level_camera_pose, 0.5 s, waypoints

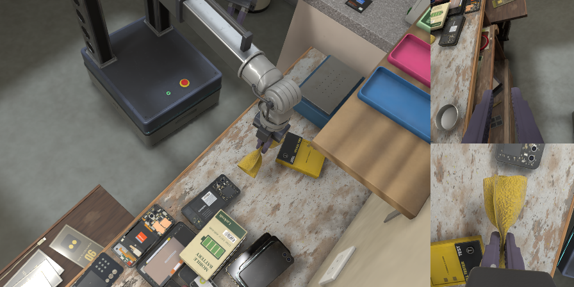R 192 883 459, 0 100 0, -78 0 62, 6. L 93 812 770, -30 70 -64, -79 20 58, 24. Camera 1740, 7 88 47, 100 -7 0
R548721365500600500422500562006 L523703442470570436421520558024

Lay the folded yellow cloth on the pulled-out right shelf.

R506721348500600500401500514006 L523703443470570436421520558024
